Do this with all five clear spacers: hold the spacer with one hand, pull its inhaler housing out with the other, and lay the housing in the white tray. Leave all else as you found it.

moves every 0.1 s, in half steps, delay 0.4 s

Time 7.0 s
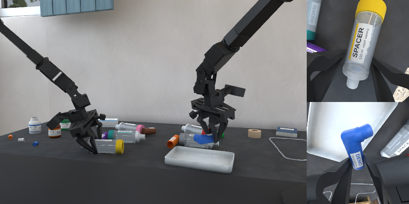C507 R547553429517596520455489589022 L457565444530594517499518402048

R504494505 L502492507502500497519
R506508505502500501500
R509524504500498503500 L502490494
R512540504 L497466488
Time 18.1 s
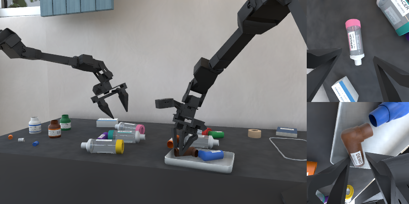C507 R520563433469593483531493405029 L467548502536593502424531443065

R467374521512514504503 L534472451526612495500
R443342523518530503508 L535470449526612492500
R405340514523554502500 L534470448524614491500
R372350502526576505505 L533470449523614489500
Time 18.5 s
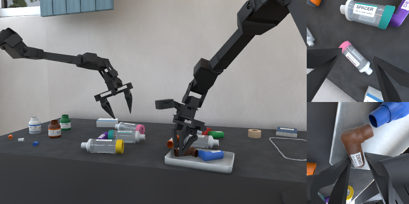C507 R520563433469593482532493405029 L472546493532595496405532507065

R348362497530592510500 L531470448522614487500
R342378498531594518500 L533476449521608486500
R364422506528576519500 L532502454515588486500
R391468516521554516500 L533524459511564488500
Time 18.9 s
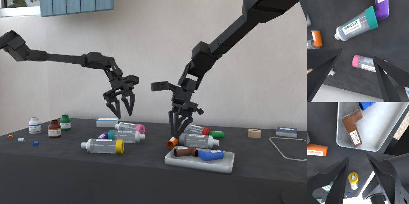C507 R515548435469594490514495401037 L475546485528595489431528566065

R432492522514530511500 L527526470506538492500
R463504520508514506503 L519514482
hold
L508492496
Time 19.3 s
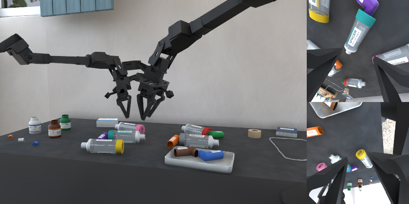C507 R492534433469593518462505408042 L479546478523596482484522596065

hold
hold
hold
hold
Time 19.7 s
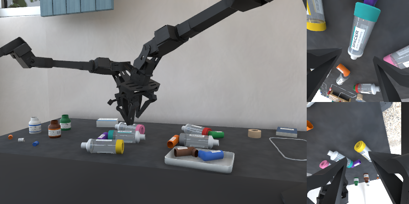C507 R485537435469592526450508414045 L481551474522596481499520598065

L513506490502502497500
L519530484
L527552477503502500500
L530560473
L525544476
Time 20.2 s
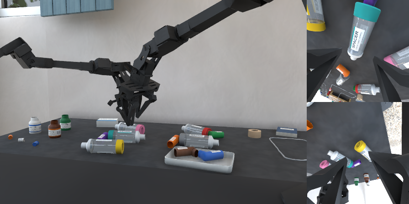C507 R485537435469592526450508414045 L481552474522596481499520598065

L519522484502502497460
R488476506 L512502494501500496460
R488472506 L510484500501500496460
R488462506505500506500 L512446501503500492490
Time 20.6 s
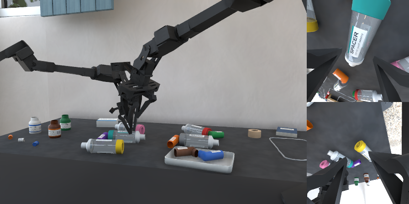C507 R485537435469592526450508414045 L483560472522596481499520598065

R488454503507500508500 L513404502506496492490
R488450503 L512370501506482492490
R488448503 L513344502509462492500
L518358499508438489500
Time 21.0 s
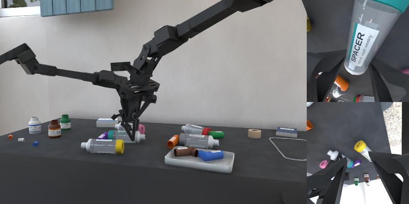C507 R485537435469591526450508414045 L485564470521596481500519598042

L519396492507418490500
L520432487504406488500
L519446484504402485500
L518448486502402481500
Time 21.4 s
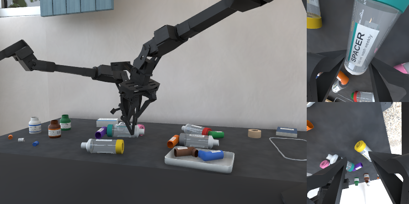C507 R485536435470592526450508414045 L484556470522596483490520598042

L518448489499404477500
L516448492499416474500
L515448494501430476500
L514448495503454480500
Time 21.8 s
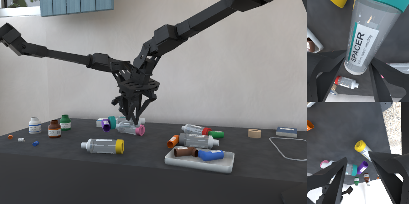C507 R485536435470592526450508414045 L485550469528596496443520580042

L514448498505474484500
hold
hold
hold
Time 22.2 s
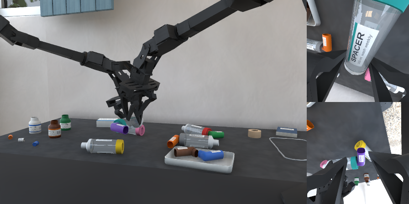C507 R485536435470592526450508414045 L486550467533594509413527541042

R477482511507502508500
R467512518506504505500
R458538523
R458552523503502502500
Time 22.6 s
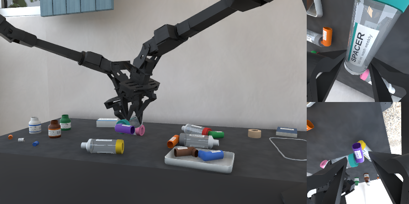C507 R485536435470592526450508414045 L486550467535593513409530531042

R463534520
R472510514
R480492510
hold
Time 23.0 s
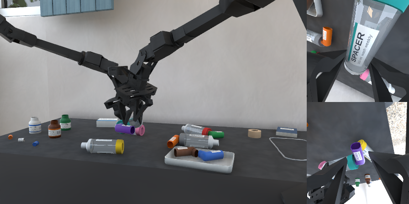C507 R482541437470592527448508415045 L486550467535593513409530531042

R484478505
R484478505505500506460
R484478505505500506460
R485478504505500506476
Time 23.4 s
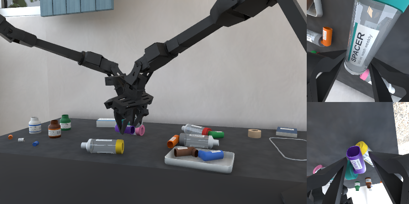C507 R480547438471592527448508415045 L486550467535593513409530531042

hold
R484476501 L510446503
R477464488505494504500 L504432521507498490500
R470454473508490503500 L498416543510494487500
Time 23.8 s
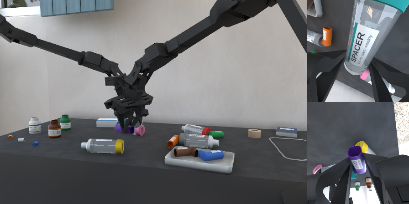C507 R480547439470592527448508415022 L486550467535593513409529531042

R468452459510488500500 L490404560512492487500
R465452449511486498500 L486396576515490486500
R464448448503486502500 L480398580
R461446451492486507500 L477404585
R460452450482486511500 L475408584
R462458454480488513500 L474410585517488488500
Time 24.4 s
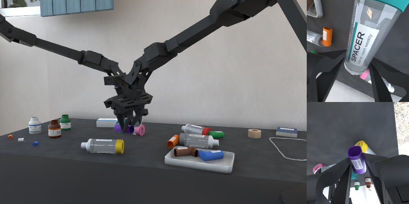C507 R480546438471591529449510415022 L486548467534593513409529531042

R470456470496492509500 L479416569
R481456486513496502500 L499424529
R484456491519498502500
hold
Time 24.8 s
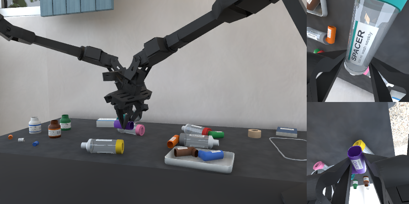C507 R479543435471592525452508413022 L486544469535593515409529531042

hold
hold
R528464499502520504500 L510460503505516496500
R568470493498542503500 L509482502505534504500
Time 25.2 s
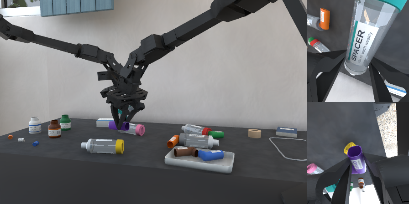C507 R477543431471593522454507411022 L481541478534592519408528527042

R613476482494566501500 L511498498504560511500
R644484477494582501500 L510514497504580515500
R665492473496592499500 L509512494505594514500
R673498469500594500500 L512508491503602510500
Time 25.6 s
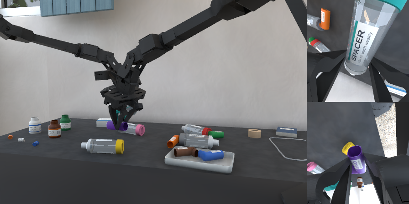C507 R477543429472593524453509412022 L481540478534592519408528529042

R677500467504596498500 L514508488501606506500
R678500468508594499500 L515512486499606502500
R678502465513594500500 L514528488498596496500
R670506462517590500500 L512548491498578493500
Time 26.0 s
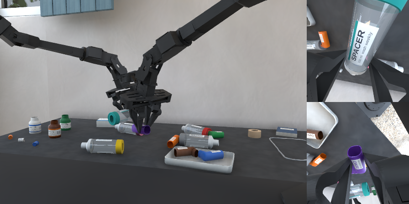C507 R497544424485595527421505439022 L482544475530595506427519565042

R641524465516574499500 L507562498498550493500
R605538473513554500500 L505564504
R562534487508530499500 L504542508499508494500
R531518495 L504518511501502496510
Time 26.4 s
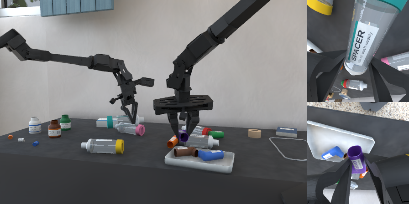C507 R525548418504595531401507490022 L484550472524596488477517596042

L503500510501500496506
hold
R503500502502502501500
hold
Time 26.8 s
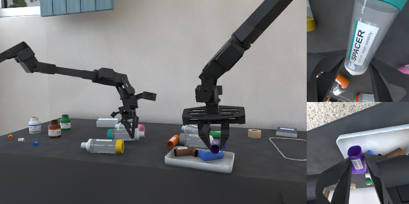C507 R544554412517593533404508527022 L484563471521596481499519598042

hold
hold
hold
hold
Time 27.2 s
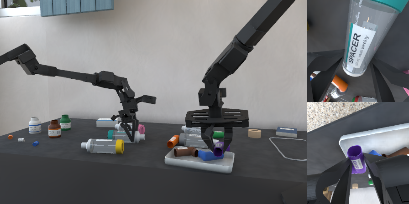C507 R545555412518593534404508528022 L484565471521596481499520598048

R505512506501504498500 L504484505501500496519
R507526508 L504478508
R507540508501504498500 L502446521506500492500
R506544505 L499408534511498488500
R505534504 L495368544514498485500
R503522502501502498510 L491332553516498479492
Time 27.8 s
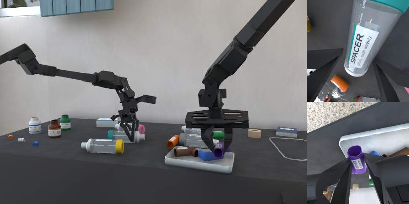C507 R545556412518592533405508529022 L484565470521596480499521598065

R502510504503502500507 L493318560523502469500
L497318568531506458483
R500498503502500501500 L508322576542510444500
R499492502 L519334579548512439497
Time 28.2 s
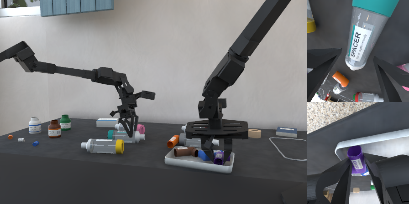C507 R546562412519592533405509530025 L483559472522596481499520598066

R491466506503498502500 L535382571543510445500
R484432515505496504503 L545434553534506458500
R479396542506490505500 L540468530520504473500
R478380571505480504507 L529480514
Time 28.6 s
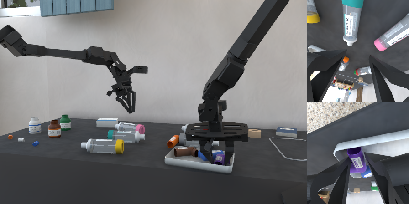C507 R546563413520592534405509531029 L483538482540591493507504600044

R485400611502466501500
R491430646498456499506
R495454671498446496500
R498468683499442494507
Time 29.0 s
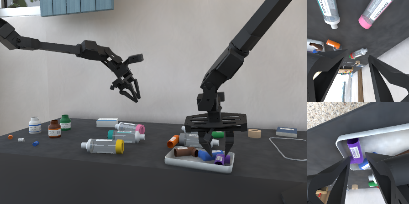C507 R545555414519592534404510526039 L488530490557582506510486599044

R497470685500440493500
R496468684502442494506
R495466681503440492500
R495464681505440494507
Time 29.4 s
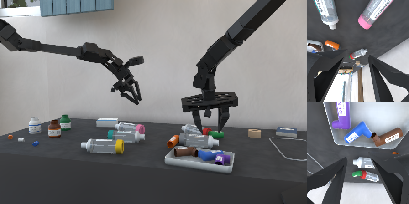C507 R544546435513593535401514497052 L489532490558582505510486599044

R494466680508440493500
R492472671508444493500
R493492644508458496500
R493512610506472499500
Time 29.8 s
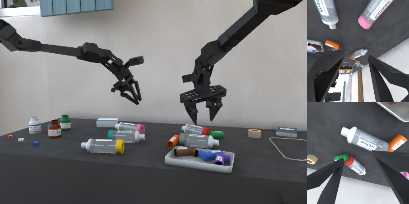C507 R543544463505593536410520461065 L489532490558582505510486599044

R496514572506486502500
R498504543
hold
hold
